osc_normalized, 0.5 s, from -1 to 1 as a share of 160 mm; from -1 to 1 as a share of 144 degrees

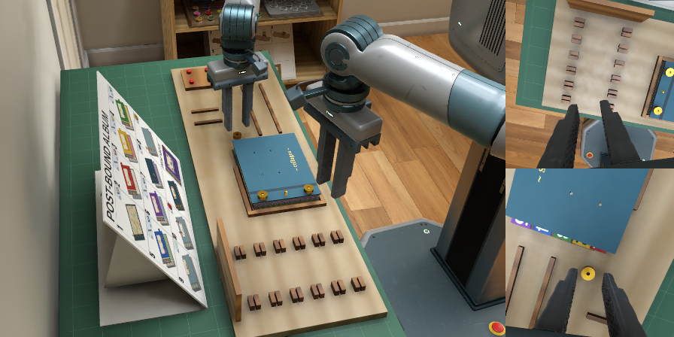R 615 -155 67, 0 0 -100, 99 11 0, 34. L 584 273 245, 0 0 -100, 25 -97 0, 29. Base. Camera 959 926 924, -25 -71 -66, -95 31 3

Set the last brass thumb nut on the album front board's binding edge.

[-0.012, -0.004, -0.087, 0.001, 0.001, 0.001, 0.47, 0.000, 0.000, 0.000, 0.000, 0.000, 0.000, 0.55, 0.000, 0.000, 0.000]
